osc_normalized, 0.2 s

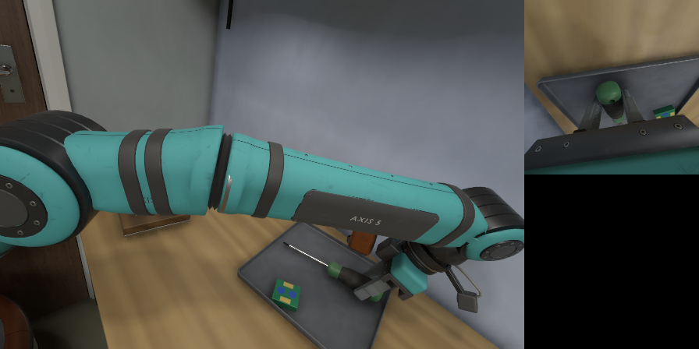R 961 -258 26, -20 31 -93, -84 -55 0, 35. Camera 584 -435 389, 43 78 -45, 90 -39 19

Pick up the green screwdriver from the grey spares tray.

[-0.038, 0.007, 0.200, -0.006, -0.002, -0.007, 0.40]
